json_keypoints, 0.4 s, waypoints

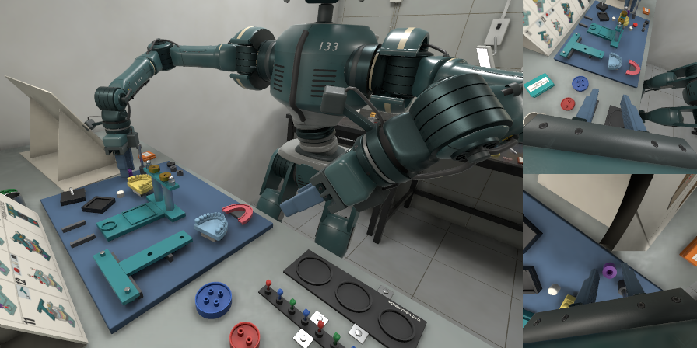R 422 -396 885, 0 0 -100, -73 -68 0, 40. L 461 197 1041, 0 -71 -71, -100 0 0, 41. Base. Camera 759 342 1249, -72 -52 -46, -60 80 3
{"right": {"points": [422.2, -395.7, 1004.9, 444.0, -375.5, 884.9, 400.1, -416.0, 885.0]}, "left": {"points": [460.7, 281.5, 1125.8, 430.9, 196.8, 1040.7, 491.4, 196.9, 1040.9]}, "base": [0.0, 0.0, 0.000]}

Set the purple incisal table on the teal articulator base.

{"right": {"points": [422.3, -395.6, 1004.1, 429.6, -388.8, 884.1, 414.9, -402.4, 884.1]}, "left": {"points": [460.7, 281.5, 1126.2, 430.9, 196.8, 1041.1, 491.4, 196.9, 1041.3]}, "base": [-0.1, -0.2, 0.000]}
